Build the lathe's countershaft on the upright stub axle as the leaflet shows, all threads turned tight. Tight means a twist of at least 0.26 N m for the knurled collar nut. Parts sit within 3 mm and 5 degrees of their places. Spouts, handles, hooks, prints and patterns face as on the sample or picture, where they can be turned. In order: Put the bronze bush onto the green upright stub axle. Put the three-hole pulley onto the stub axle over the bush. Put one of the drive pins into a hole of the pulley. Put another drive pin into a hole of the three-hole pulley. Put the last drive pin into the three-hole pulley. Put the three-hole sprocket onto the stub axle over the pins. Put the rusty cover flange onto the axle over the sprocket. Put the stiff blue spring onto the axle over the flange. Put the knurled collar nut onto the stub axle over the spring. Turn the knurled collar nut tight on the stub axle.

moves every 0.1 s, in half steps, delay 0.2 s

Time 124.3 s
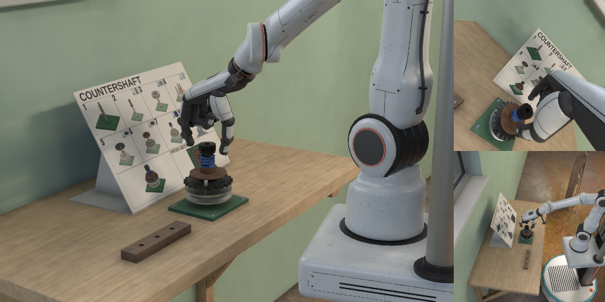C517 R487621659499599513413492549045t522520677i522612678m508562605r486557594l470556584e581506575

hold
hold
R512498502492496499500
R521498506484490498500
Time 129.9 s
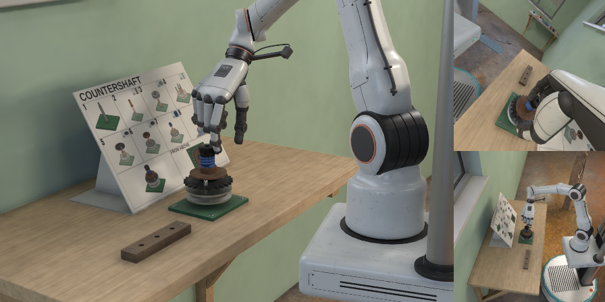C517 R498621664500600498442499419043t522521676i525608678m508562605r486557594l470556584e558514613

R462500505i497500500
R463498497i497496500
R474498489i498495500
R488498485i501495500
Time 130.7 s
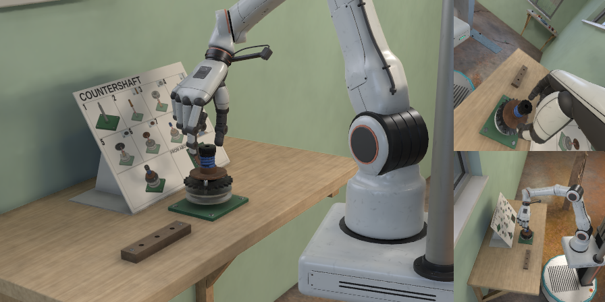C517 R487621661501600498441499419044t522522676i521613678m508562605r486557594l470556584e554516614

Rt500503501i500495500
Rt500499500i500499500
Rt500505499i500495499m500500499r500500499
R503500499t500506500i500495500m500500501r500501500
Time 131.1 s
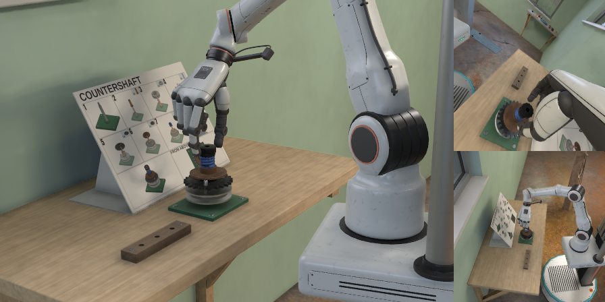C517 R487621659500600498441499419037t522526677i522606678m508562605r486557594l470556584e555515612

R501502498500504500500t500511500i500490500m500500501r500501500
R501504498500506500500t500511500i500489500r500500501
R503504499502506501500t500511500i500488500
Rt500502500
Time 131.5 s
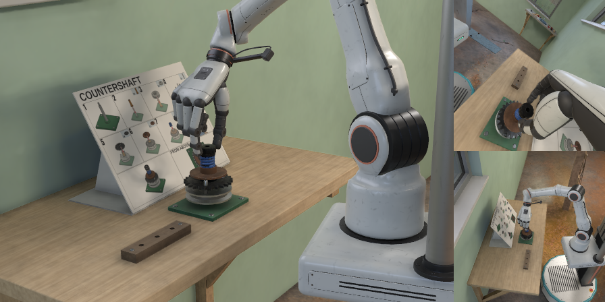C517 R487621659501600498440499420024t522535677i522599678m508562605r486558594l470556584e555515612

R503500499500502500500t501511497i502487496m500500498r500500497l500500499
Rt503524492i504475491m500499495r500500496l501500496
Rt503534488i505466487r500500496
Rt503533489i504467488m500500495r500500496l501501496
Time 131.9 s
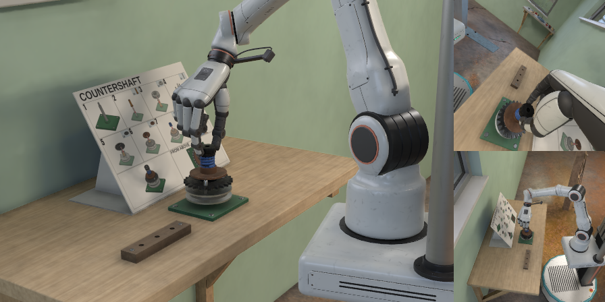C517 R487622659501600498438499422018t522539676i522595678m509561603r486557592l470556583e555514611

R502498501500510500500t503534489i505465488m500500495r500500496l501501496
R500498500500528500500m500500496r500500496
R502498501502544501500m500500496r500501496l500501497
R502498501502552501500m500500496r500501496l500501497
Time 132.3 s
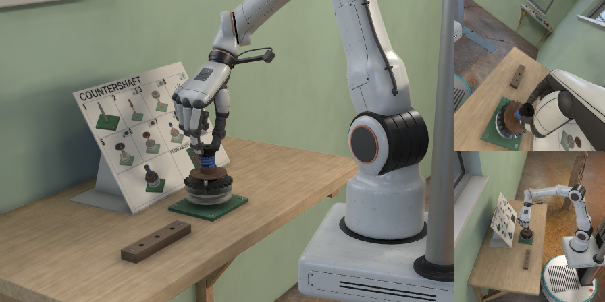C517 R487622659501600498430499428017t521539676i522594678m509561597r486557587l470557578e557513610

R502498501501556503500m500500496r499501496l500501497
R502498501501556503500t505534488m500501496r499501497l500501497
R502498501502556501500
R502498501502556501500m500502498r500502498l500501499
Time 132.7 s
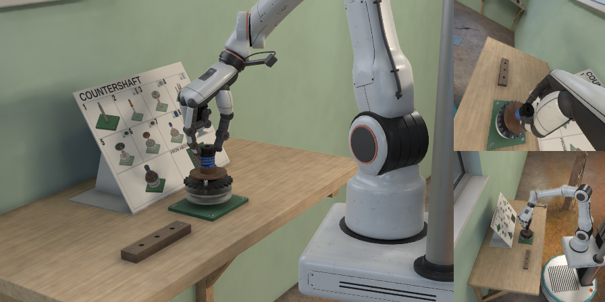C517 R487622659500600497410499457017t520540676i523594678m509561592r486558582l470558574e562510603

R503498499504554501500
R503498499504554501500
R502498501502554501500t505533489m500501499r499502499
R502498501502554501500
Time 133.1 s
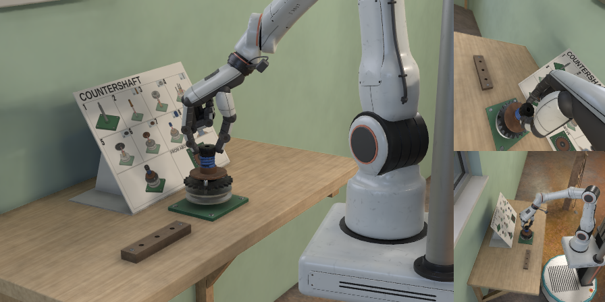C517 R487622659499600498400500503018t521540676i522595678m509563589r486560580l469559573e570507589

R503498499502552501500
R503498499502548501500
R503498499502542501500
R501496498503536499500
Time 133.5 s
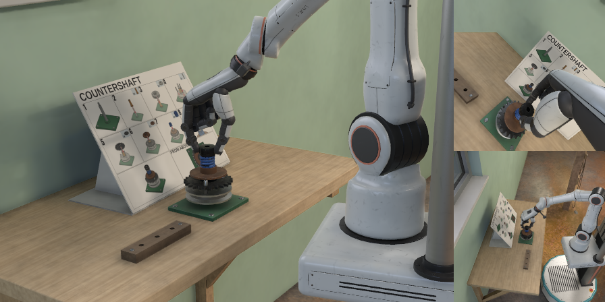C517 R487622659499600498409500541018t522540676i522595678m509564589r485561580l469559573e575506581

R500496500503528499500
R500496500502526501500
R501496498502526501500
R501496498500526500500
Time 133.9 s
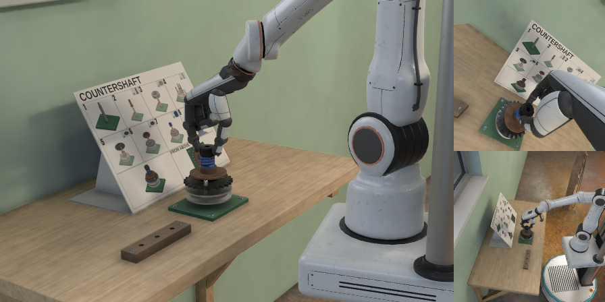C517 R487622659498600499421499562018t522540676i522594678m509564589r485561580l469559573e578506577

R501496498500526500500
R501496498500524500500
R501496498500524500500
R501496498500528500500
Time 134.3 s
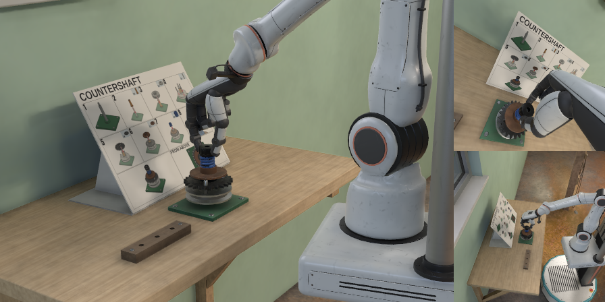C517 R487622659498600499433499574018t521540676i522595678m509564589r485561580l469559573e579506576

R501496498500532500500
R499498497500534500500
R499498497500540500500
R501498498498548499500t507533489i505465487
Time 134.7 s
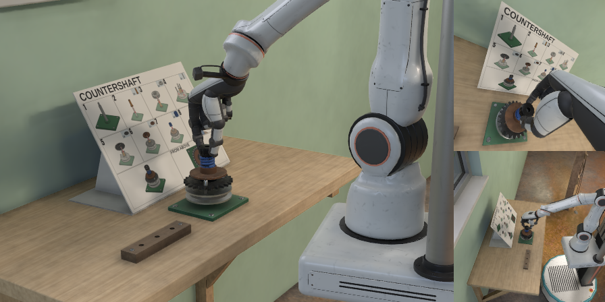C517 R487622659498600500450499587018t520540676i522595678m509564589r485561580l469559573e580506577

R501496498498552499500
R499498497501556498500
R499498497501556498500
R499498497498556499500
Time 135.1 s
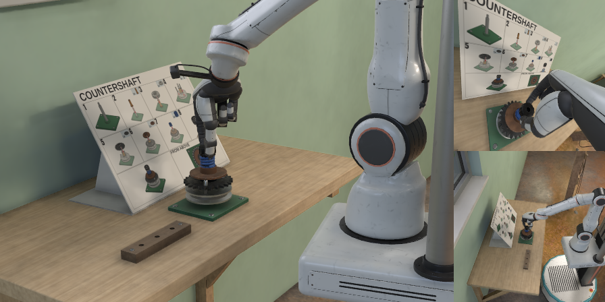C517 R487622659498600500484499599018t521540676i523595678m509564589r485561580l469559573e576506580

R499498497498556499500
R499498497498558499500
R499498497498556499500
R501498498498556499500
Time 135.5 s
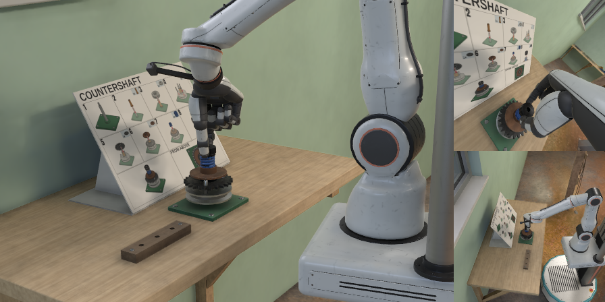C517 R487622659498600502526499597018t521540676i523595678m509564589r485561580l469559573e567507584

R501498498496556499500t508533489
R501498498496556499500
R501498498498556499500
R499498497498556499500
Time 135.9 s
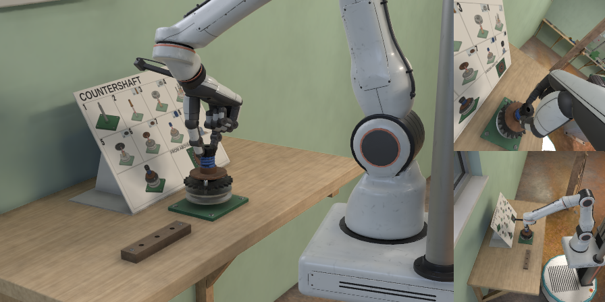C517 R487622659499600502563499578018t522540676i523595678m509564589r485561580l469559573e556509590

R498498499496556499500
R500498500496554501500
R500498500497556501500
R501498498497558501500
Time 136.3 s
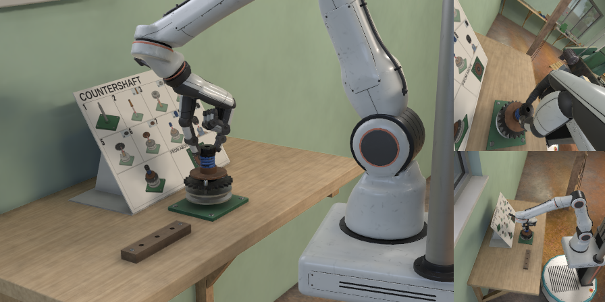C517 R487622659500600502589499546018t523540676i523595678m509564589r485561580l469559573e545513595

R500498500497548501500
R500498500497526501500
hold
hold
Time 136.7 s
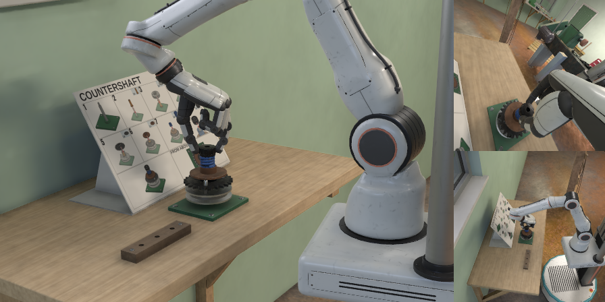C517 R487622659501600502599499511018t522540676i523595678m509564589r485561580l469559573e538518602

R502498501496488501500t505529491i503470490
R504498501496480501500t502512497i501487497
R504496501497486501500t499500500i501500500
R502496501498488499500t499499500i501501500
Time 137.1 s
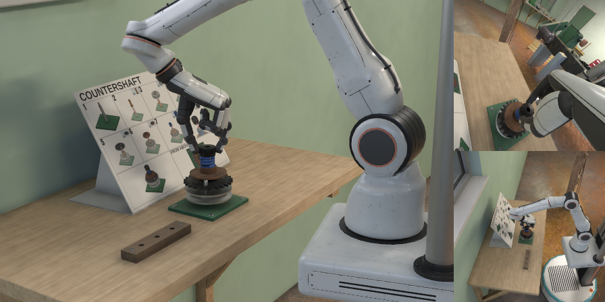C517 R487622659501600501599499515019t523539676i522595678m509564589r485561580l469559573e537518602

R503496499498462499500i501502500
R503496497498430499500t501499499i501502500
R504496495500414500500t500496499i500505500m500500501r500500501l500500501
R504498495499414502500t499493500i499505500m500499507r500500504l500500504
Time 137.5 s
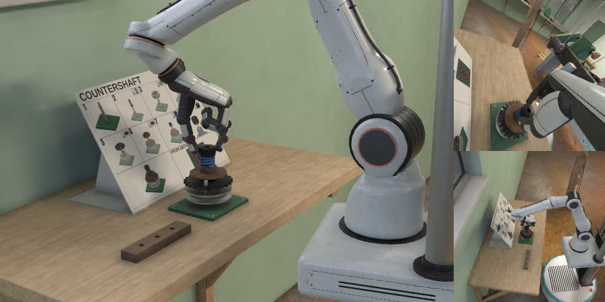C517 R487622660501600500589499545023t523536677i523597678m509564589r485561580l469559573e543514597

R503500497499414502500m500499508r500499506l501497507
R503500497500412500500t499497501i499502500m500500508r500497509l501498504
R503498497500410500500t499500500m500500508r500497507l502497505
R503498497500412500500t500501500i499500500m500499507r500500503l501498504
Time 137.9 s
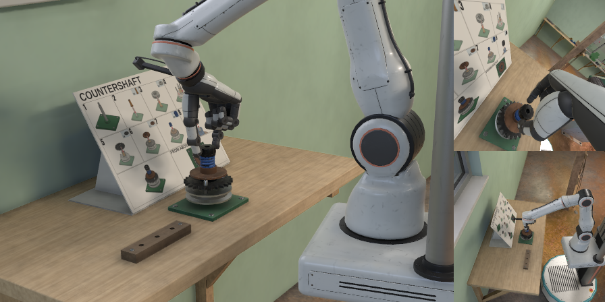C517 R487622660501600500544500590032t522529677i522602678m509563597r486559587l469557579e559508588

R503500497499412502500t500501500m500499505r500500503l501498504
R503500497499414502500r500500503l500500503
R505498498501432503500m500500502
R505498498501452504500r500499501
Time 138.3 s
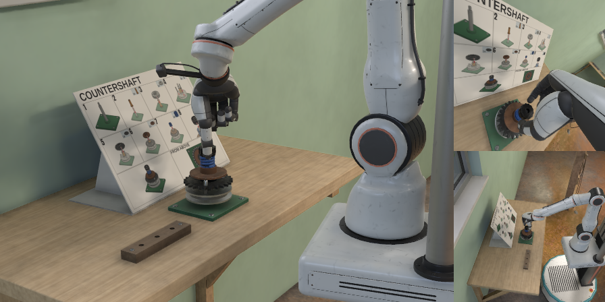C517 R487622660502600499487501599031t521530677i521603678m509562604r486558592l470555583e571506583

R503500499499462502500r500499501
R502498501499464502500
R502500501499470502500t500505500i500494500
Rt500511500i500489500
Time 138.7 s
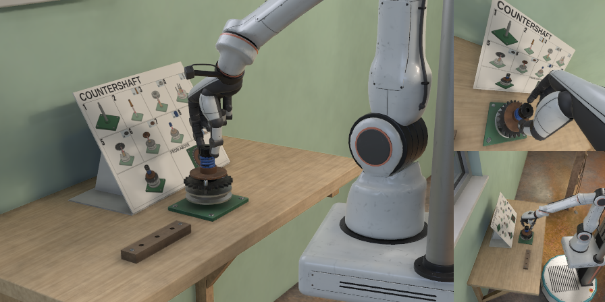C517 R488622659502600499451501587030t521530677i521603678m509562605r486557594l469555584e578506578

R502500501499500502500t500512500i500487500
R502500501499506502500t500510500i500493500
R502502501500506500500t501510497i502488496m500500498r500500498l501500499
Rt502523492i504476491m500500495r500500496l501501497
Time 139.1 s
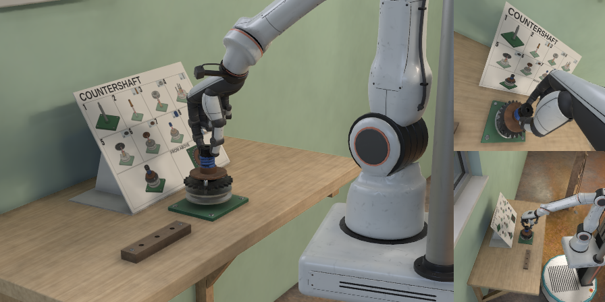C517 R488622660500600499444501583019t521538677i521595679m509562605r486557594l469555584e579506577

Rt504535487i506464486r500500496l501501496
Ri505466487m500500495r500500496l501501496
Ri505465487m500500496r500500496l501501496
R501500498500508500500m500500496r500501496
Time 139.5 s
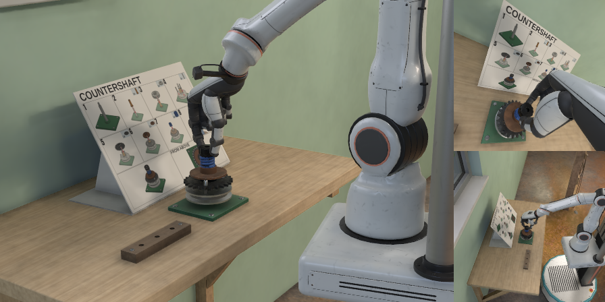C517 R488622660501600499445501584017t521539676i523593678m509562600r486557589l470556580e579506577

R501500498500524500500m500500496r500501496l500501497
R499500497500538500500m500500496r500501496l500501497
R501502498498548499500m500500496r500501496l500501497
R500502500498554499500t506534489m500500496r500501496l500501497
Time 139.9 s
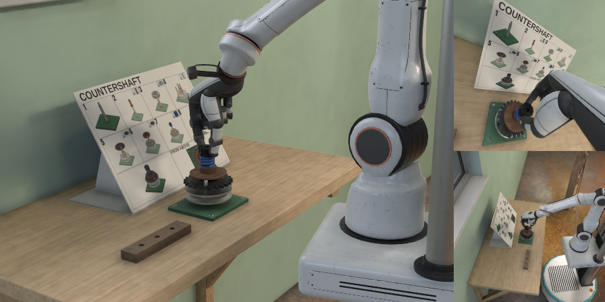C517 R488622660500600499456501590017t520539676i524593678m509562595r486558585l470558576e579506578

R500500500500556500500
R500502500500558500500t507534488m500501497r499502498l500501498
R500502500499556497500
R498502499499556497500
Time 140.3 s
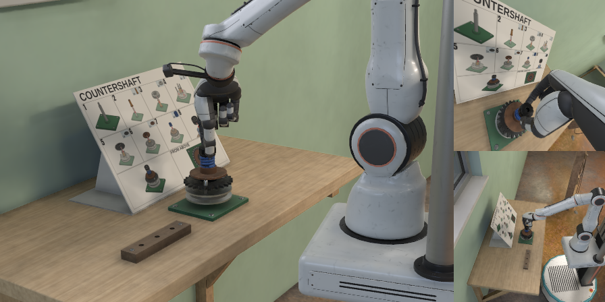C517 R488622660499600499494501600017t520539676i524593678m509562590r486559581l469559573e574506581

R498502499498556499500
R499502502498554499500
R499502502498554499500
R499502502498554499500t508535488i503466487m500501500r500501499
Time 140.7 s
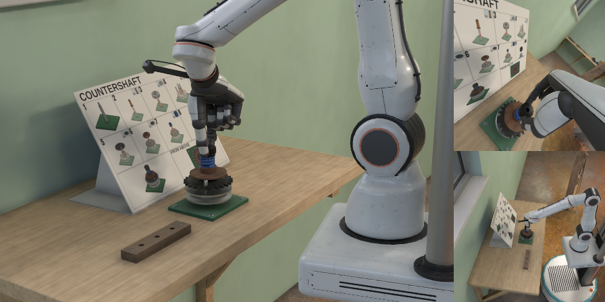C517 R488622660499600500541501591018t520539676i524593678m509563589r486560580l469559572e561508587

R499502502498556499500
R499502502498556499500
R502502501498556499500
R502502501498556499500
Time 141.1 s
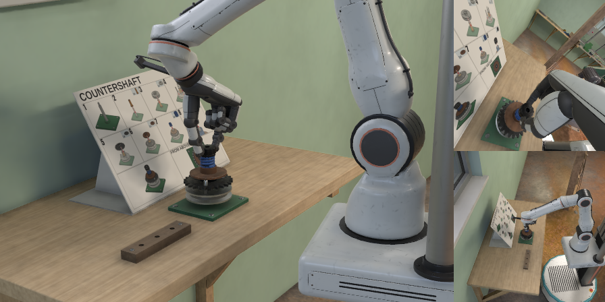C517 R488622660499600500574501568018t519539676i521593678m509564589r486561579l469560572e551511593

R502502501498556499500t510536488i506467488
R502502501498554499500
R503498499500496500500t516535488
hold
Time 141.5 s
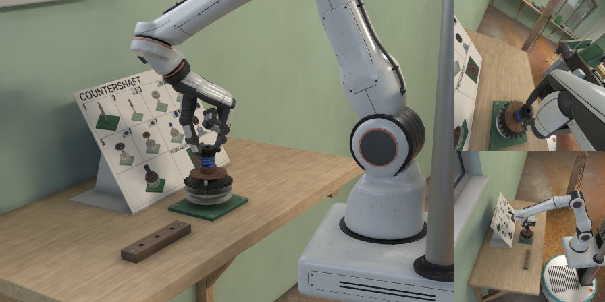C517 R487622660499600501593501538018t514539676i523592678m509564589r486561579l469559572e544514597

Rt518536488
hold
hold
R501500503500486500500t514531490i502472490
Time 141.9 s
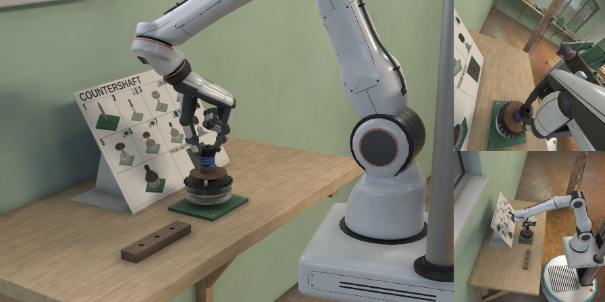C517 R488622659499600501590500545018t517539676i524592678m509564589r486561579l469559572e544514597

R501498503500474500500t506513497i500488497
R502498501500480500500t499500500i501500500
R500496500t498500500i502501500
R500486500t498499500i501502500
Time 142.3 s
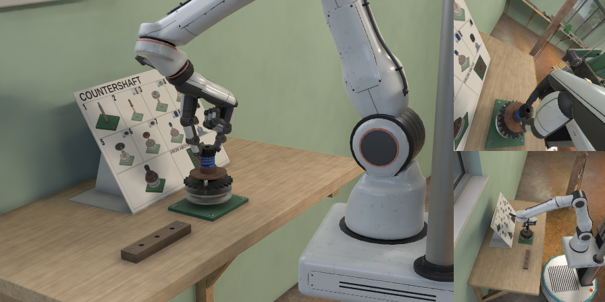C517 R488622660499600500583500555020t519537676i522593678m509564589r486561579l469559572e546512595

R502472501t499499500i501501500
R505444498t500496499i500504500m500500501r500500501l500500501
R511424493t502492500i499509500m500499507r500496504l500499502
R527428478t503493500i498507500m500499508r500497509l501497507
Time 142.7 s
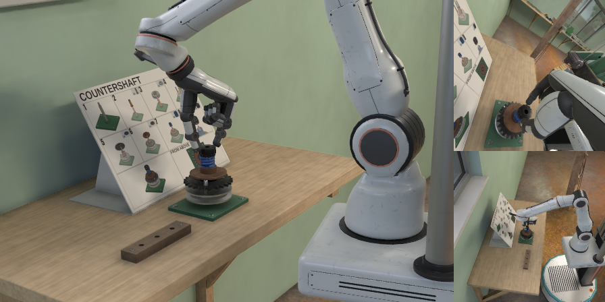C517 R488616660499600500583500556024t517535676i524596678m509564589r486561579l469560572e549511594

R543448464t503497501i498504500m500500508r500499506l501497509
R540468465500500500500t502499500m500500508r500500504
R528486476t502500500m500499507r500500503l500501504
R515498488i500501500m500499505l501500502
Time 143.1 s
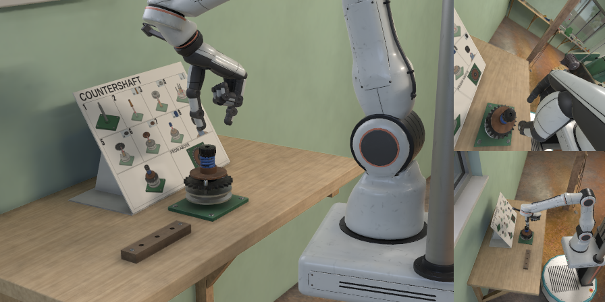C517 R494604655498600501583501556034t520528677i522603678m509563598r486558587l469556580e558509589

R506500496r500500503l501500502
Rr500500503
Rm500500501r500500503l501499501
hold
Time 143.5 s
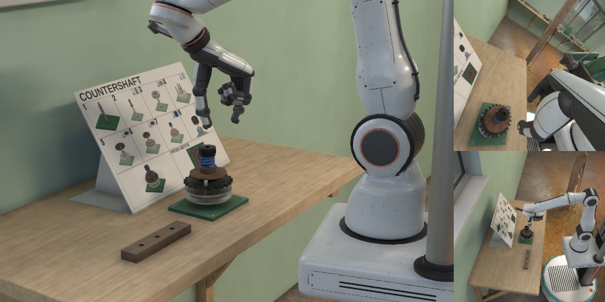C517 R496603652499600500583501556034t521528676i522604678m509562605r486557591l470556584e562508587

hold
Rr500500501
hold
hold
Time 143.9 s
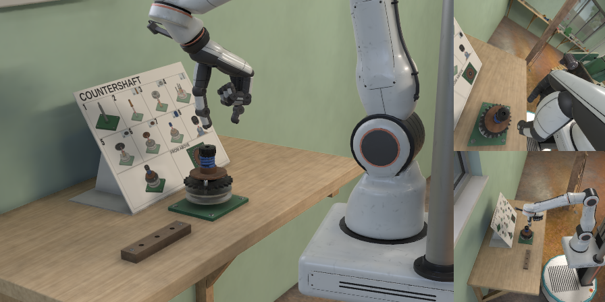C517 R496603652499600500583501556034t521528676i522604678m509562605r486557593l470555584e562508587

hold
hold
hold
hold
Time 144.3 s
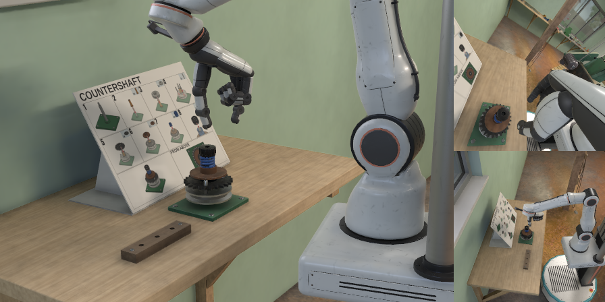C517 R496603652499600500583501556034t521528676i522604678m509562605r486557594l470555584e562508587

done
